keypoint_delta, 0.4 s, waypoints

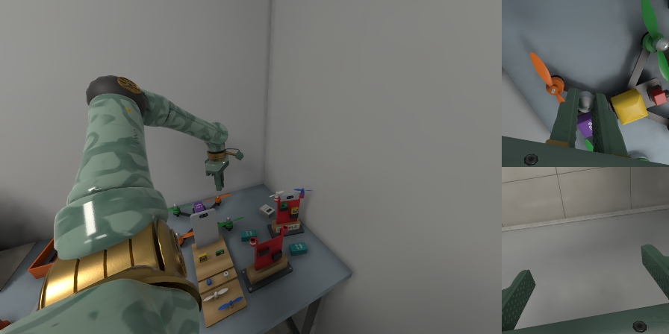R 440 366 -275, 0 100 0, -50 0 86, 110. L -124 367 570, 0 100 -1, -24 -1 -97, 15. Base. Head 60 26. Camera 503, 0 44 90, 100 0 0

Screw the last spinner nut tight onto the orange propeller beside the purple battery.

R500500500 L473538543513501517487500488 B500500500 E500500
